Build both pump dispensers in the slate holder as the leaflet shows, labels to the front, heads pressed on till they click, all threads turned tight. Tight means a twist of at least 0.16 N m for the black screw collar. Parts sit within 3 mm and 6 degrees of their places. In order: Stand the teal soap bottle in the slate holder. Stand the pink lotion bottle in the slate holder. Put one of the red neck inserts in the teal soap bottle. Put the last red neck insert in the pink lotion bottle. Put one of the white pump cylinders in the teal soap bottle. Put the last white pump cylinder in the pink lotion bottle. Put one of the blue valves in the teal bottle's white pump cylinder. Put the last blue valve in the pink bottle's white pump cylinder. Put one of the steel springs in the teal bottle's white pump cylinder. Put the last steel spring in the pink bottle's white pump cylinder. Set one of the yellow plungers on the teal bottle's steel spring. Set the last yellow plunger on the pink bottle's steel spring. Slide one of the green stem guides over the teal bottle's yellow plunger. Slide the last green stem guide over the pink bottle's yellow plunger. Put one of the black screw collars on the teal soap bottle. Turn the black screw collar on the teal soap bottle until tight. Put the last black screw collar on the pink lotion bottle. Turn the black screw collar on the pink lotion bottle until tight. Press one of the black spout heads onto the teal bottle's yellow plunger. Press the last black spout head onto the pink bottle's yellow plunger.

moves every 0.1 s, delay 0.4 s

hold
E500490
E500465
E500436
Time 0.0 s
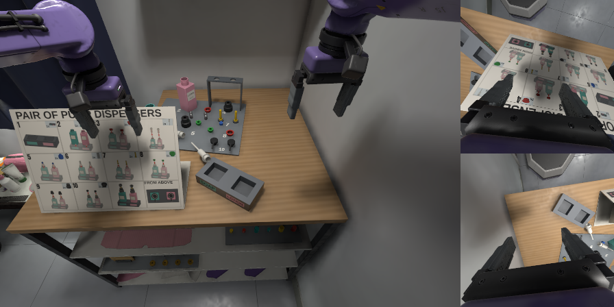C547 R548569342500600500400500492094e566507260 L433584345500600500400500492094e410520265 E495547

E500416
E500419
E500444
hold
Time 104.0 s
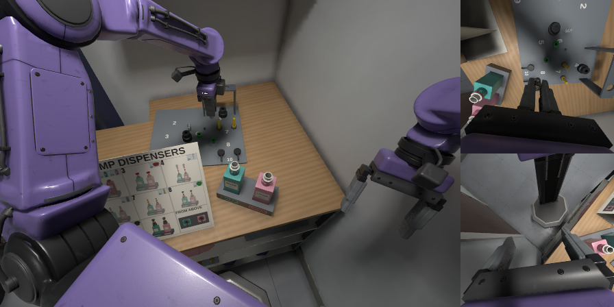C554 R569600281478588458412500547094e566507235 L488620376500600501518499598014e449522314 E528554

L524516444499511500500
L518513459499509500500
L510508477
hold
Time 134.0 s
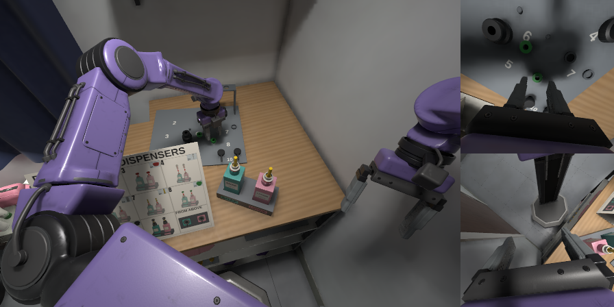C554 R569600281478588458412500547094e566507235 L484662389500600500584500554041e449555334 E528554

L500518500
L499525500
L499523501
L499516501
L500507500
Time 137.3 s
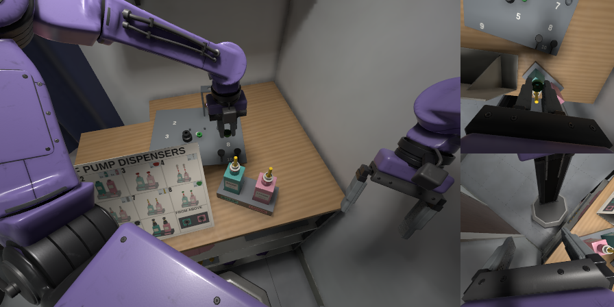C554 R569600281478588458412500547094e566507235 L500615347500600501599499517022e438519310 E528554

hold
hold
hold
L500509499
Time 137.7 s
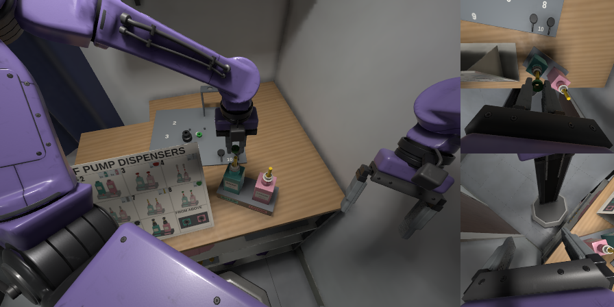C554 R569600281478588458412500547094e566507235 L505614334500600501600500505022e439515306 E528554

L500519499
L500526499
L500526500
L500524500
L499523500
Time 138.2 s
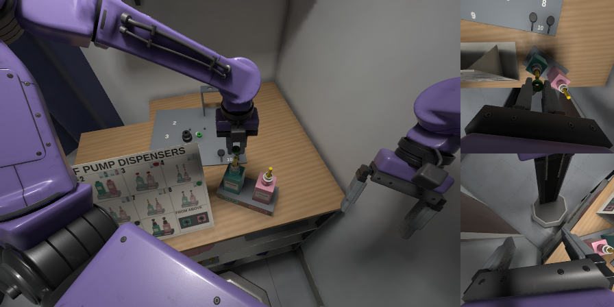C554 R569600281478588458412500547094e566507235 L505616334500600500600500505022e440516307 E528554

L499522499
L500521500
L500514500
L500507500
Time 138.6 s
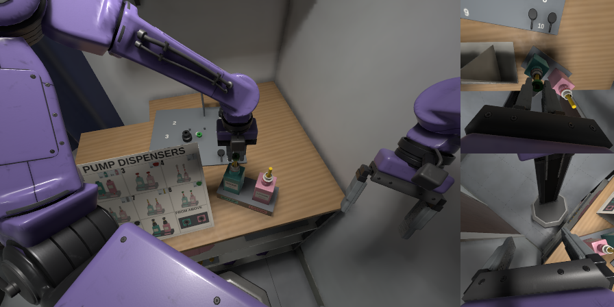C554 R569600281478588458412500547094e566507235 L505623334500600500600500505022e443517310 E528554

hold
hold
hold
hold
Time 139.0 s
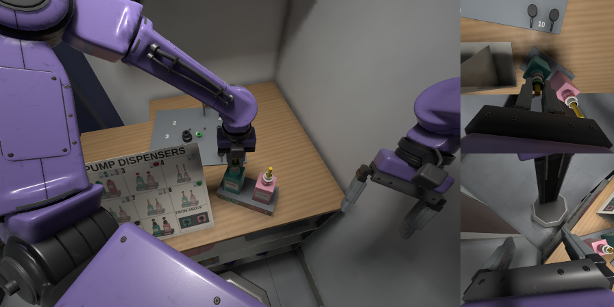C554 R569600281478588458412500547094e566507235 L505631334500600500600500505022e447520312 E528554

hold
L500500500500500500513
L500500500
hold
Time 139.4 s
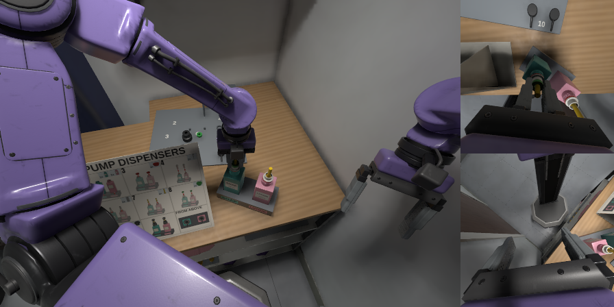C554 R569600281478588458412500547094e566507235 L505631334500600500600500505022e447520312 E528554

hold
L500492500
L500479500
L496466506500497500505
L490458518500490500500
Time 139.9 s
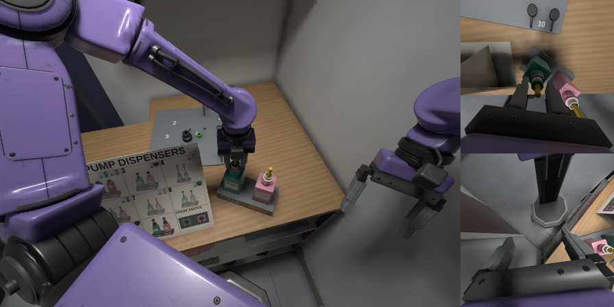C554 R569600281478588458412500547094e566507235 L505631334500600500600500505035e447520312 E528554

L479461535500479500500
L469471553499469500500
L462485565499462500500e488506504
L459499572499458500500e496511512
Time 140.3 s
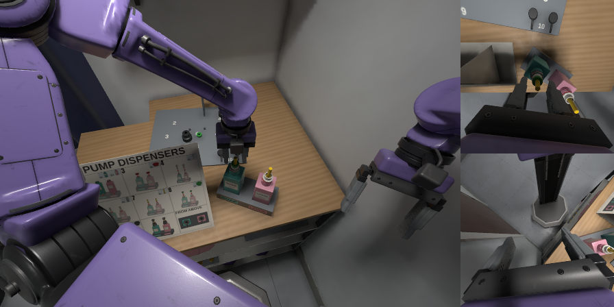C554 R569600281478588458412500547094e566507235 L505624335500600501600500506040e444518310 E528554

L459515571500458501500e503516520
L461531567500461501500e510522527
L464545560501465501500e513529532
L467557554501468501500
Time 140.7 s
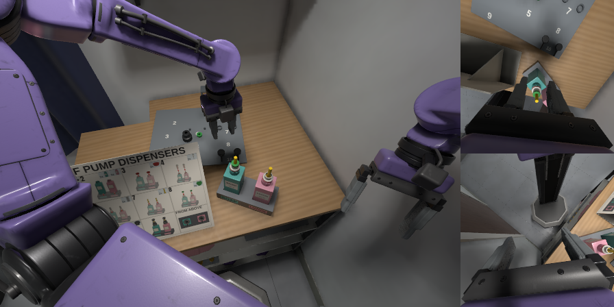C554 R569600281478588458412500547094e566507235 L493614356501600500588499547040e437518309 E528554

L470563550501470501500
L472566548501472501500
L474566545501473500500
L476565541502476500500
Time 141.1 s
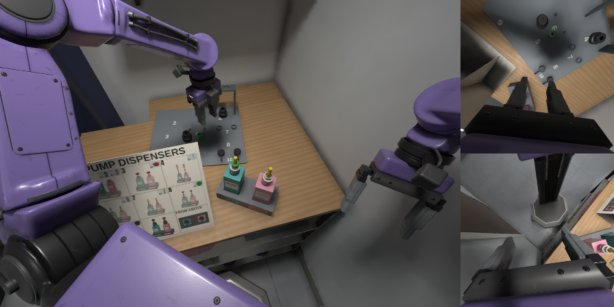C554 R569600281478588458412500547094e566507235 L482625375501600499564500577040e439524316 E528554

L481558532502481500500
L488548519502489500500
L495533509501495500500
hold
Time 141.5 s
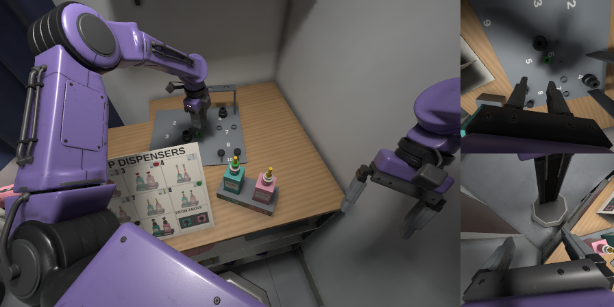C554 R569600281478588458412500547094e566507235 L471649393500600499532501595040e445545330 E528554

L501506500
hold
hold
hold
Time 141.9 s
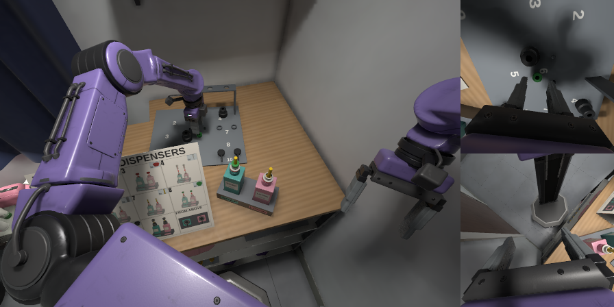C554 R569600281478588458412500547094e566507235 L468662398500600499522501598040e447557334 E528554

L500510500
L500519500
L500525499
L500524499
L501516500
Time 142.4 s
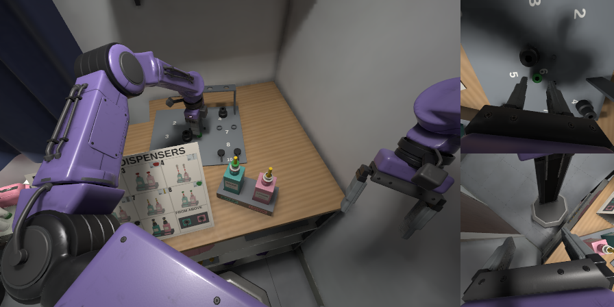C554 R569600281478588458412500547094e566507235 L468662398500600500522500598040e448557334 E528554

hold
hold
L500499499501499500479
hold
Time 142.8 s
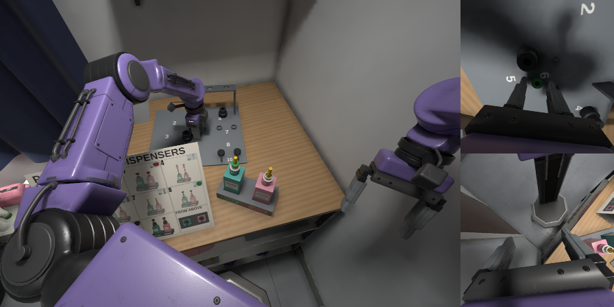C554 R569600281478588458412500547094e566507235 L468669398500600500522500598040e449562335 E528554

L499500500500500500500
L500500500
L500500500500500500495
L500500500500500500504
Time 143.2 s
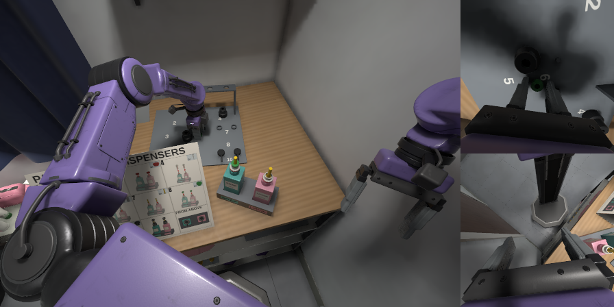C554 R569600281478588458412500547094e566507235 L469671398500600500522500598022e449563336 E528554

hold
hold
hold
L500486500
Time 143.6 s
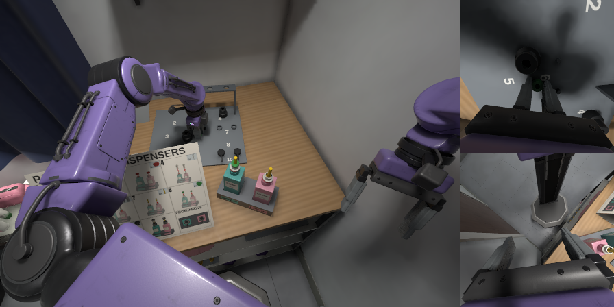C554 R569600281478588458412500547094e566507235 L468671398500600500522500598023e449563335 E528554

L501470499
L507451493500501500500
L514441484500503500500
L524438471500506500500
L532439461499508501500
L537443454499509501500
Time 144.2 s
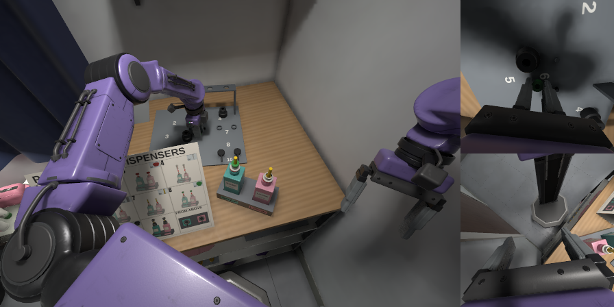C554 R569600281478588458412500547094e566507234 L469666397500600500522499598023e448557334 E528554

L539444452499510501500
L540447450499510500500
L541449449498511500500
L544455446498511500500
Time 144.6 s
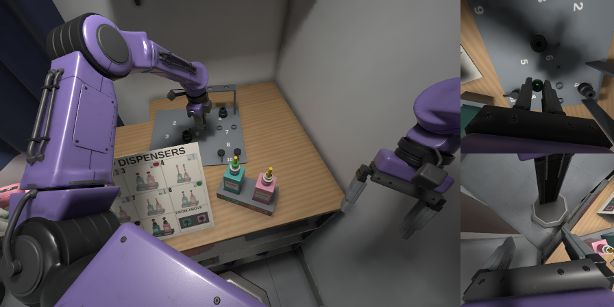C554 R569600281478588458412500547094e566507235 L475648390501600501527498596023e447542329 E528554

L546460444499512500500
L549468441499512500500
L550474439499512500500
L552482437499513500500
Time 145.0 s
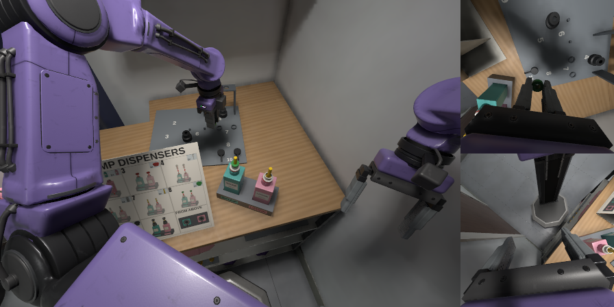C554 R569600281478588458412500547094e566507235 L490627371500600501540499592023e450522315 E528554

L553489437499513500500
L552495438499513500500
L548499442499512500500
L540501452499510500500
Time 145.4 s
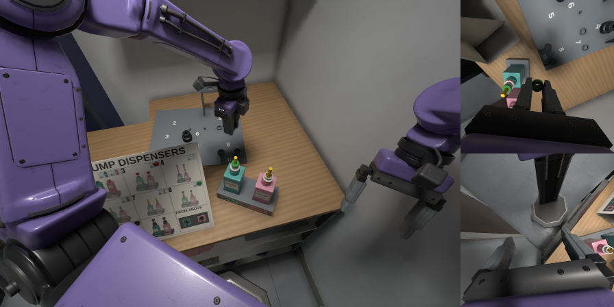C554 R569600281478588458412500547094e566507235 L505617354500600501550499586023e453515307 E528554

L529502464499507500500
L517502479
hold
hold
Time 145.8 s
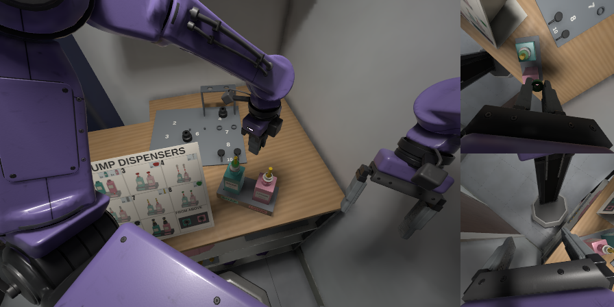C554 R569600281478588458412500547094e566507235 L522614334500600501563499578023e462511299 E528554

hold
hold
L500509501
L500518501
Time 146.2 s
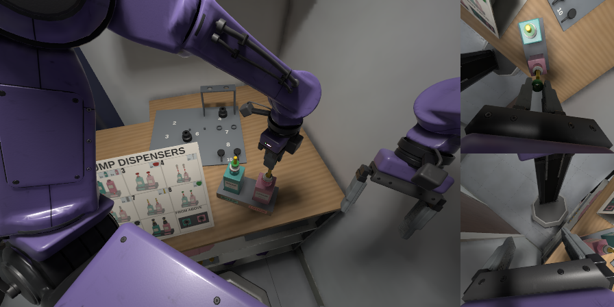C554 R569600281478588458412500547094e566507235 L529615324500600500567500574023e467511297 E528554

L500525501
L500525501500500499500
L500524501
L500523500
